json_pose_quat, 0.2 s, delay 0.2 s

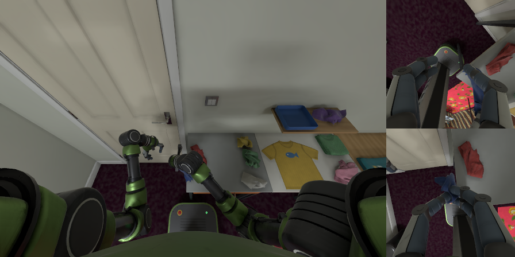R 380 77 1073, 37 0 -93, -2 -100 -1, 0, tips 0 -5 145, 12 7 146, -12 7 147. L 436 236 1047, -9 -1 -100, 57 -82 -4, 49, tips 0 34 145, 12 -32 146, -12 -32 146. Base. Head 0 55. Camera 105 1 1798, 57 0 -82, 0 -100 0
{"right": {"position": [0.380, 0.077, 1.073], "rotation": [0.002, -0.982, 0.012, -0.188], "gripper": 0.000, "thumb": [0.000, -0.005, 0.145], "index": [0.012, 0.007, 0.146], "middle": [-0.012, 0.007, 0.147]}, "left": {"position": [0.436, 0.236, 1.047], "rotation": [0.006, -0.953, -0.301, 0.045], "gripper": 0.049, "thumb": [0.000, 0.034, 0.145], "index": [0.012, -0.032, 0.146], "middle": [-0.012, -0.032, 0.146]}, "base": [0.000, 0.000, 0.000], "head": [-0.001, 0.959]}

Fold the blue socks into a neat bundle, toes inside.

{"right": {"position": [0.380, 0.096, 1.080], "thumb": [0.000, 0.026, 0.125], "index": [0.012, -0.016, 0.134], "middle": [-0.012, -0.019, 0.132]}, "left": {"position": [0.426, 0.258, 1.038], "rotation": [0.004, -0.958, -0.285, 0.028], "gripper": 0.048, "thumb": [0.000, 0.033, 0.145]}}
